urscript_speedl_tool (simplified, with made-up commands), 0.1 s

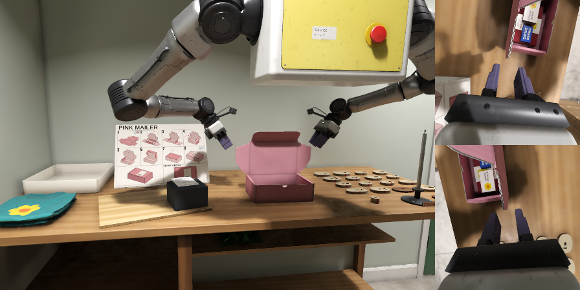R 420 162 1144, -57 82 -5, -13 -3 99, 30. L 38 162 1094, 56 82 9, 13 2 -99, 30. Base. Camera 366, 0 15 99, 100 -1 0

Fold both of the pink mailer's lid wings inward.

right: speedl(in_tool([-0.005, -0.006, 0.152, 0.00, 0.00, 0.00]), a=5)
right: rq_move(173)
left: speedl(in_tool([0.013, -0.003, 0.140, -0.02, 0.04, 0.04]), a=5)
left: rq_move(173)
set_base([0.000, 0.000, 0.00])
